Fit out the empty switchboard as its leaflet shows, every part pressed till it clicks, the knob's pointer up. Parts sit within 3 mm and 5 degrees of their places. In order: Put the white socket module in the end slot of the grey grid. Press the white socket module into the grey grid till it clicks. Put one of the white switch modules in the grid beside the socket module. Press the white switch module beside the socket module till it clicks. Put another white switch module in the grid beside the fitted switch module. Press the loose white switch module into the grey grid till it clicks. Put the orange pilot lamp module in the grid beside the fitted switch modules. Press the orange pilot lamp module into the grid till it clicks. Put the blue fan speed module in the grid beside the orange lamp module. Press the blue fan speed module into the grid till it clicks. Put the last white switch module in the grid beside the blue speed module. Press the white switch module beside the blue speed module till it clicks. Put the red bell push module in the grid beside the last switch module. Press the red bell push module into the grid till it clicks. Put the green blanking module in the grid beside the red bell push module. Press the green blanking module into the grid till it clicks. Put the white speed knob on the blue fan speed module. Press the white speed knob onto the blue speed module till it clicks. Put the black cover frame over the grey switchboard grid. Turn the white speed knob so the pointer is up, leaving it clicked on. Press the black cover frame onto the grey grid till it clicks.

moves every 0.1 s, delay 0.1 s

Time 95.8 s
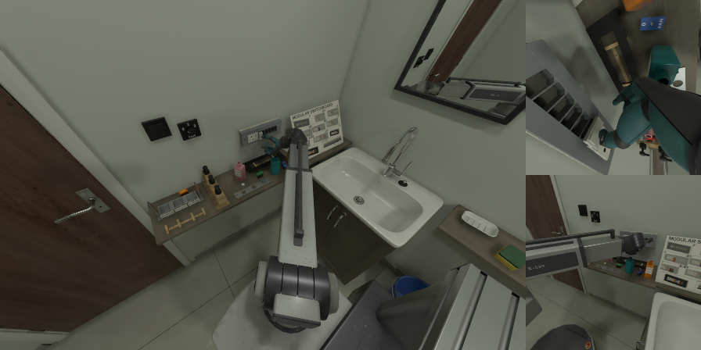C546 R499650457414499551499600501032t515513621i515583623m506536585r492531578l482532570e536622403

R492500512
R491500512
R489501511t505499501
R490501509t507498502
R492500506t509498502
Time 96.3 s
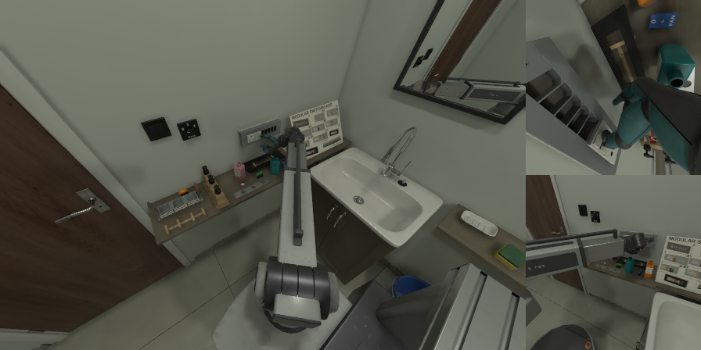C546 R497650461414498551498600502031t509514621i515583623m506536587r492531578l482532570e534623408

R492500506498500499500t510498502
Rt512497502
Rt513497502
Rt514497502
R490499507t515497502
R489499508t516497502
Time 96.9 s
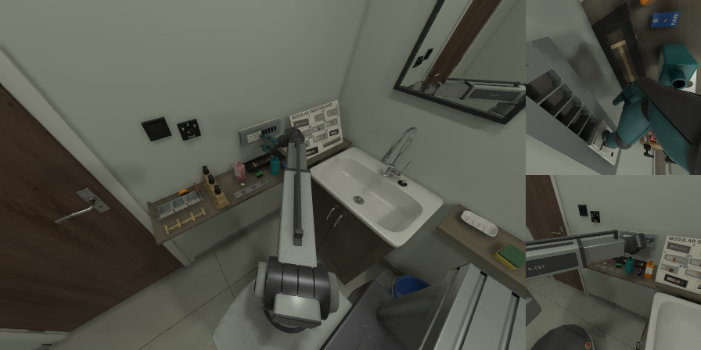C546 R497650461414496550497600502031t509514621i515583623m506536587r492531578l482532570e534623408

R489499509t518497502
R488499510t519496502
Rt520496501
Rt522496501
Rt523496501
Rt524495501
R489500508t525493501i500501500
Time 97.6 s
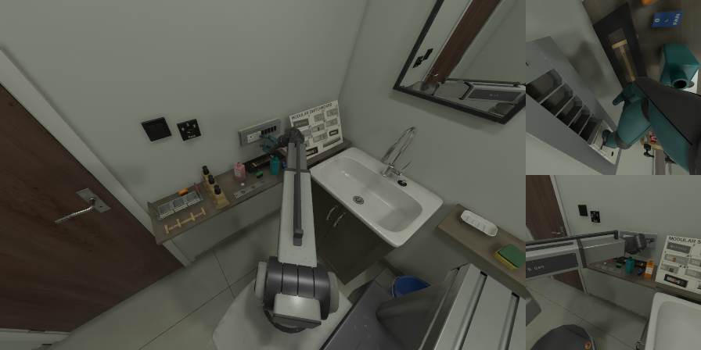C546 R499650462414495550497600503030t509514621i515583623m506536587r492531578l482532570e536624409

R495499498497502496500t526493501
R499495486497502494500t526493501
R492483476499500490500t522493500
R481472470501497487500t514494499
R470469467503494485500t493500500
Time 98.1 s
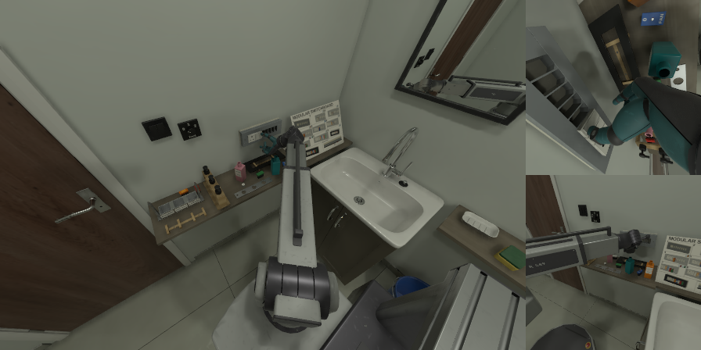C546 R496646453414504550506600503038t535507622i515584623m506537587r492531578l482532570e532619401

R465471469504493485500t484503500
R461474471504492485500t484504500
R460477473504492485500t488503500
R459481474504492485500
R458484475505491484500
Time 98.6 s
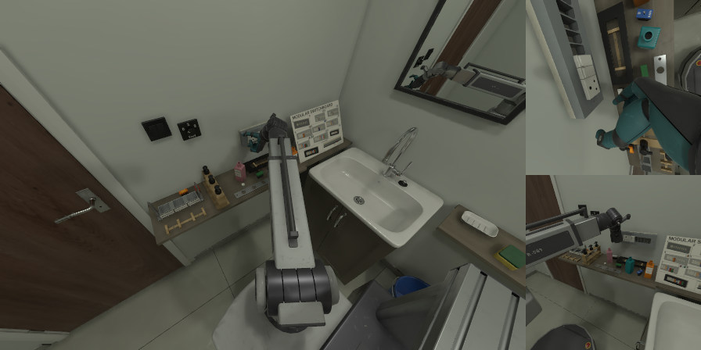C546 R476633437412525540533594513035t517510622i515584623m506537587r492531578l482532570e513601387

R458488476505491484500
R458491477504492484500
R457494478504492484500
R457497479504492484500
R456501479504493484500
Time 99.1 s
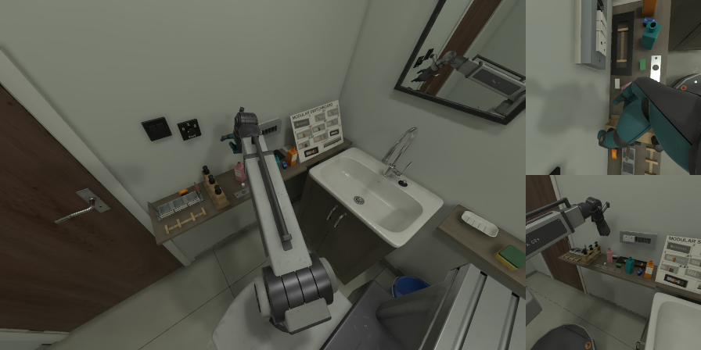C546 R455628424418548530556578527035t515511622i515584623m506537587r492531578l482532570e488591376

R456503479504493484500
R456506480504492484500
R455510481503492484500
R455514482503493484500
R455518482504493484500
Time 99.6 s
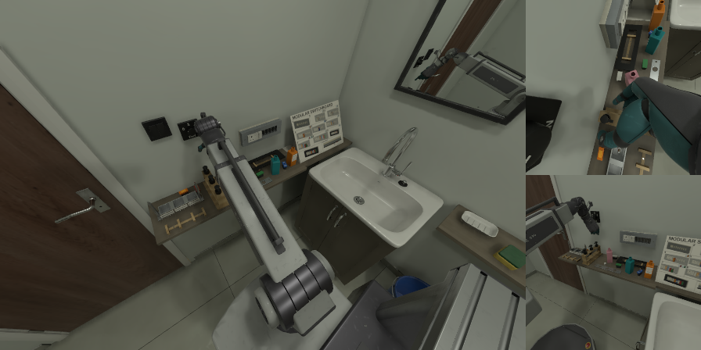C546 R432632413432570524572556541035t515511622i515584623m506537587r492531578l482532570e461590366

R455522482504493484500
R455525483503493484500
R457529485503494485500
R459533486502494485500
R462537488502494486500
